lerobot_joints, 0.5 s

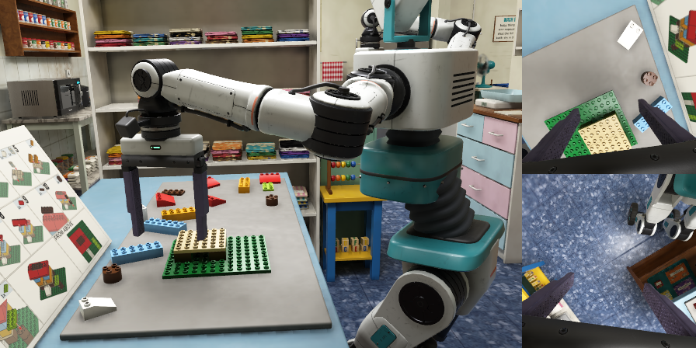R joints -7 114 30 112 -59 100 -147, 341 -377 1080, 0 0 -100, 0 100 0, 128. L joints 99 112 -86 101 -91 103 105, 238 610 937, 0 -1 -100, 90 43 0, 108. Torso joints 320. Base. Camera -353 1082 1222, 61 -75 -25, -78 -62 -3
{"right_j1.pos": -7.1, "right_j2.pos": 113.9, "right_j3.pos": 30.2, "right_j4.pos": 111.8, "right_j5.pos": -59.2, "right_j6.pos": 100.0, "right_j7.pos": -147.4, "right_grip.pos": 100, "left_j1.pos": 99.2, "left_j2.pos": 111.9, "left_j3.pos": -86.3, "left_j4.pos": 101.0, "left_j5.pos": -90.5, "left_j6.pos": 102.5, "left_j7.pos": 104.7, "left_grip.pos": 84, "t1.pos": 320.4, "forward.pos": 0.0, "left.pos": 0.0, "turn_left.pos": 0.0}

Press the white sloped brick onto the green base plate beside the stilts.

{"right_j1.pos": -7.1, "right_j2.pos": 113.9, "right_j3.pos": 30.1, "right_j4.pos": 111.8, "right_j5.pos": -59.3, "right_j6.pos": 100.0, "right_j7.pos": -147.4, "right_grip.pos": 100, "left_j1.pos": 94.0, "left_j2.pos": 102.9, "left_j3.pos": -85.8, "left_j4.pos": 70.8, "left_j5.pos": -93.3, "left_j6.pos": 97.4, "left_j7.pos": 49.8, "left_grip.pos": 84, "t1.pos": 320.5, "forward.pos": 0.0, "left.pos": 0.0, "turn_left.pos": 0.0}
